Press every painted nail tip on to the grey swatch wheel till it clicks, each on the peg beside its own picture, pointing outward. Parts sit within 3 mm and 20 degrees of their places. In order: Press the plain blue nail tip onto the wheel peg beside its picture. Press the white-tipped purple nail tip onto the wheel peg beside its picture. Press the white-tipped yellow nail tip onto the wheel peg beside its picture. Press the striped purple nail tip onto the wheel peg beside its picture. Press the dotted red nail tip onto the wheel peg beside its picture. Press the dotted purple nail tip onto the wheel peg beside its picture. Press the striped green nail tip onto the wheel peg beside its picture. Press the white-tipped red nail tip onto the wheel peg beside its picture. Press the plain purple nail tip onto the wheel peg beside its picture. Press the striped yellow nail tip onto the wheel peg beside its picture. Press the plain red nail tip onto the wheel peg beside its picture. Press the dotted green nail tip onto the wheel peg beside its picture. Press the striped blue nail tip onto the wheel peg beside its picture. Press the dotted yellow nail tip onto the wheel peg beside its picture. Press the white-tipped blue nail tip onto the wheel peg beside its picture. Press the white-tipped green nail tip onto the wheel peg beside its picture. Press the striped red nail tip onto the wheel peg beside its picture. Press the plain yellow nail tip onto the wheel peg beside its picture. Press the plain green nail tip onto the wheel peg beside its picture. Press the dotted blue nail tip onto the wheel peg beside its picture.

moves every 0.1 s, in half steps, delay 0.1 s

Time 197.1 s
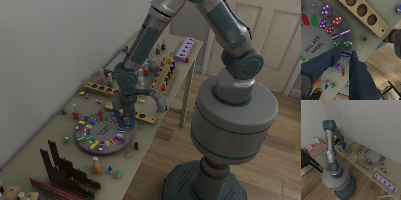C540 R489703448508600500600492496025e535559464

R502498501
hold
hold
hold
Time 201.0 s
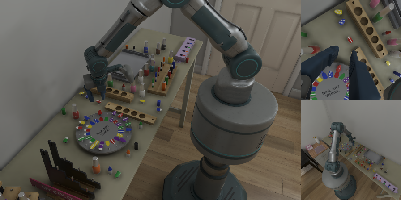C540 R451698490497596529594493534034e521570477

R424524580521480503500
R424524580519480502500
R430526576518482499500
R447524557515486500500
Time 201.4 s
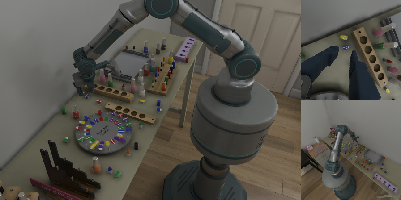C540 R435703507492591541588487545034e512582482

R466520535511490501500
R486508516505494502500
R498502505
hold
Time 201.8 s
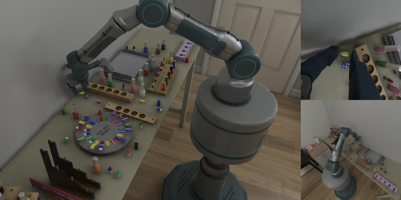C540 R427708516490588547585483551034e507590485

hold
hold
hold
R500496500
R497498501
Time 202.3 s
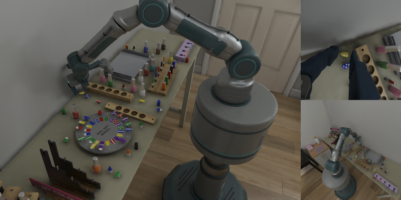C540 R427708516489588547585483551034e507590485

R499502502500498500500
R502506501
R504508502
R504508500
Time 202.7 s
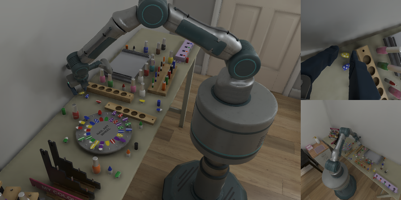C540 R426709516489588547584483552034e507591485

R505508502
R505508502
R505508502
R504508500
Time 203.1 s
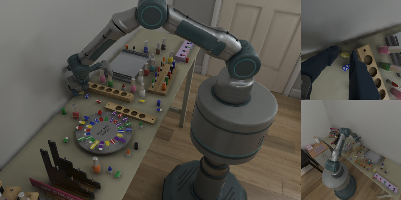C540 R426711516489588547584483551034e506592485

R504508500
R504508500
hold
hold
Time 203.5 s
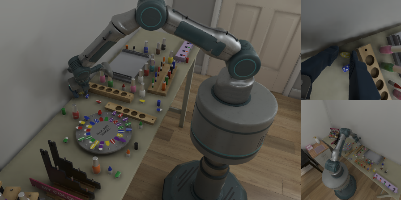C540 R427713516489588547584483551034e506593485

R502496501
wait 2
R503498499
R501498498500500500466
hold
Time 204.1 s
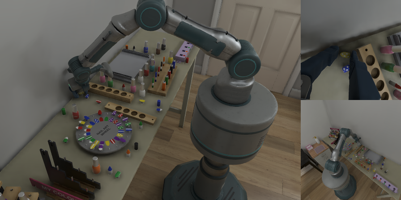C540 R427714516489588547584483551034e505593485

R502498501
hold
hold
hold
R509468491496510505500
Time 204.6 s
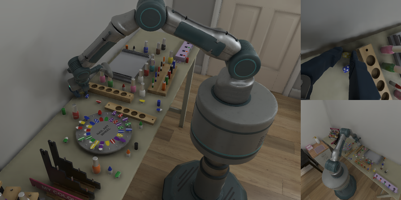C540 R427714516489588547584483551025e505594485

R514442478491522509500
R525436459482540516500
R535460443474558519500
R539478434469570519500
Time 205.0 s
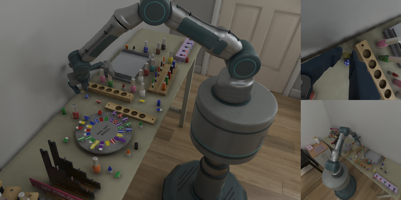C540 R430705510490591541594495534025e511584484

R539486430468574516500
R540488428469576514500
R538488427470578513500
R536486426472578509500
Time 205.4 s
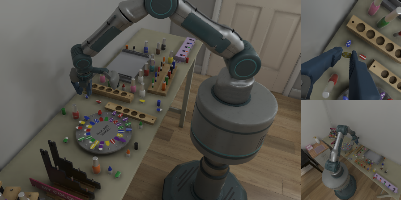C540 R436702498496596527599508489025e513580482

R533486427472578505500
R533486427473580501500
R532486429474580499500
R530488430476580495500
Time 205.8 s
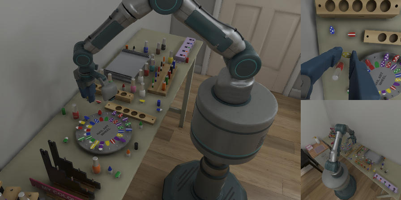C540 R443700483501600509577505436025e516576481

R529488432476580491500
R530494435477580487500
R530496435479580484500
R529498436481578480500
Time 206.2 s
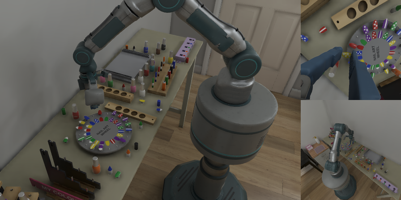C540 R448698469507599491530489405025e518574480

R526500437482576476500
R527502440482576472500
R528504443483576470500
R529506445485572467500
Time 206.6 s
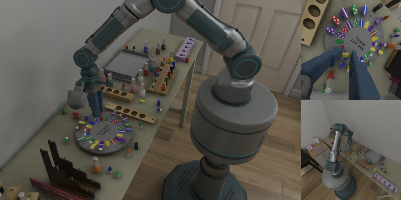C540 R453698456513595473473477407025e517574479

R528506449486566467500
R520508461490550473500
R516508474495532482500
R509506489498516490500
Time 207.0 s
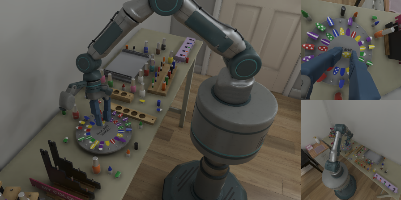C540 R458700446517589457429481432025e516577479

hold
hold
hold
R503512499
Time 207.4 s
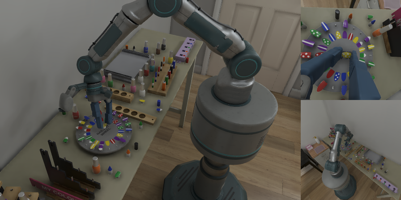C540 R459702445518588455424483437025e515578479

R503526499
R503526499
R502514501499500502510
R504502502499500502509
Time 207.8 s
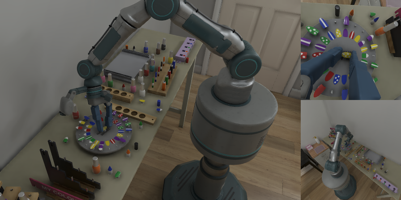C540 R459706444518588455424483437025e513580478

R504498502
hold
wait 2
R501492498
R499486497
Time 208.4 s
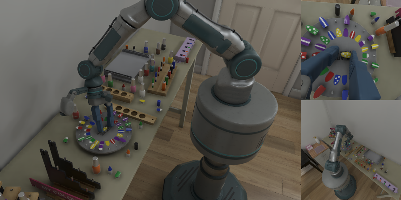C540 R459706445518587455424483437034e513580479

R499476497
R503470499501496503500
R505468498499478511500
R508474497499458522500
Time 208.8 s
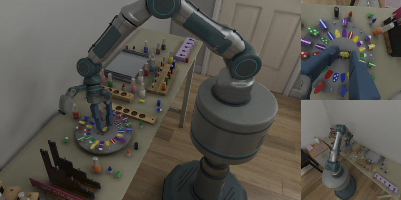C540 R459703444517588455425482436034e515578478

R511482496499438530500
R512492497501424536500
R512496499500418538500
R513498500499418535500
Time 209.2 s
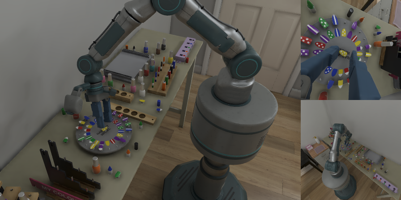C540 R460699443516591462460471413034e518574476

R514498502500418533500
R514498502502416529500
R514500504503414528500
R513500506504414526500
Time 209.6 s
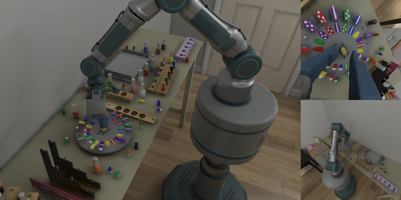C540 R462700443514595472523469408034e521571472

R512500508503414523500
R511500509504414520500
R508500512505412518500
R508500512506412516500
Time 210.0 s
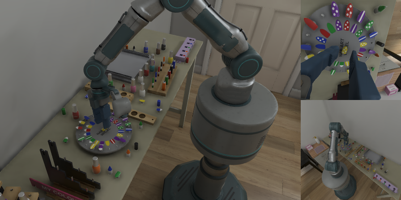C540 R464700445511598483582481446034e523569469

R508500512505412513500
R505500513506412511500
R502498514507412510500
R501498512507412508500
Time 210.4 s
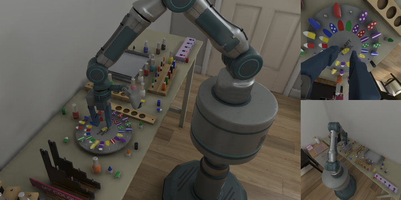C540 R465701447509599492599490497034e524568468

R499498511509412504500
R498500510508418502500
R498504510506436501500
R499506506504458502500
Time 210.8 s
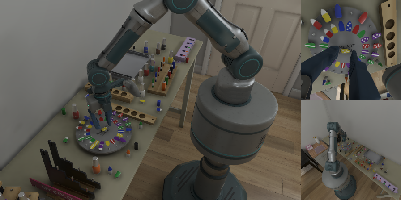C540 R464701450507600503583492555034e525569465

R501504503502480501500
R502500501502494501500
hold
hold
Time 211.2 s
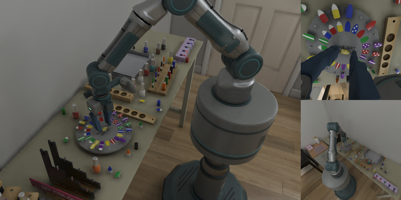C540 R464702451506600506570491571034e524569464

R504514500
R506528501
R504528500
R501512498
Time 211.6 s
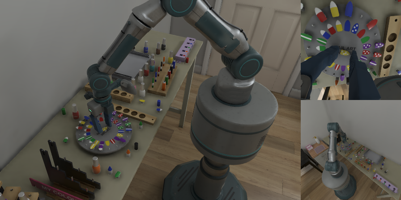C540 R464706450506600506571491570034e523571464

hold
hold
R503496499500500500466
hold
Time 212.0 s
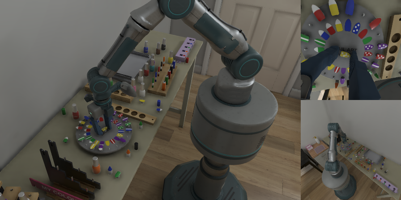C540 R464708450506600506571491570034e522572463

hold
hold
hold
hold
R519486493499520502500
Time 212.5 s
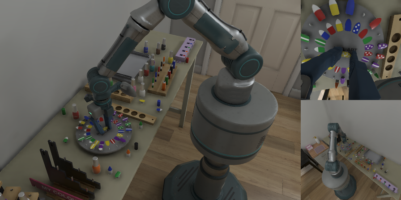C540 R464707450506600506571491570025e522572463

R537476486499542502500
R554474478499562502500
R561480473499572502500
R564486470498578499500
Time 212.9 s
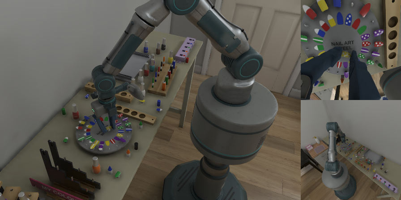C540 R470704448506600504586493550025e526568463

R564488470498580499500
R559492472499578497500
R554496474499570497500
R540502479499552497500
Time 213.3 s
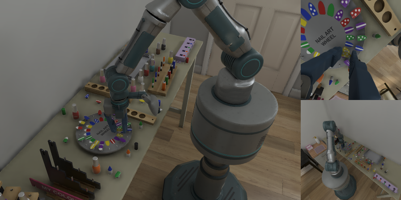C540 R483702441507600500600493496025e533562461

R526504487498534499500
R513502495498516499500
hold
R503496499500500500500
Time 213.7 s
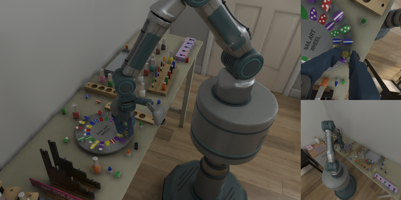C540 R488703438508600497595492469025e535561460

hold
hold
R504504502
R504512502
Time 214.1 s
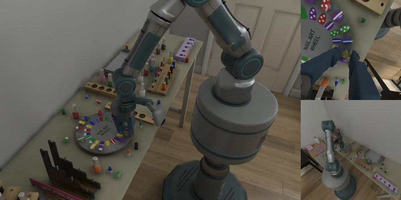C540 R488703438508600497595491469025e535561460

R504514502500498500500
R502510501
R504508502
R504510502
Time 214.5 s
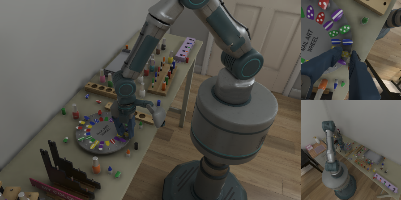C540 R488706438508600497595491470025e533562459

R504512500
R503514499
hold
hold
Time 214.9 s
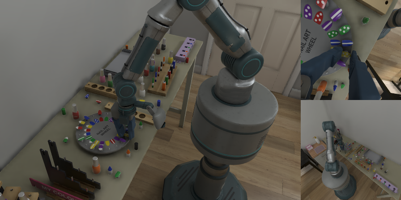C540 R489707439508600497595492470025e532563459

R503504499
R503498499500500500510
R503498499500500500509
hold
hold
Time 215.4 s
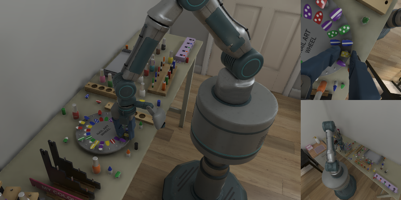C540 R489708438508600498595491470034e532563459

hold
hold
R504492500
R506486501
R506480501
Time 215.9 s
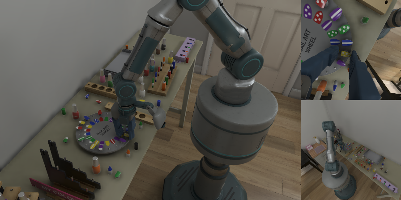C540 R489706438508600497595491470034e533563459

R505474504
R499462526
R493450554501500503500
R487446582
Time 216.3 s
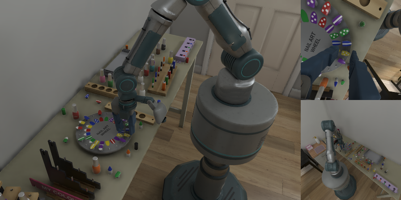C540 R489701442508600498595492470034e535560461

R485448594502500505500
R485452601
R484454603502500505500
R484460607503500503500
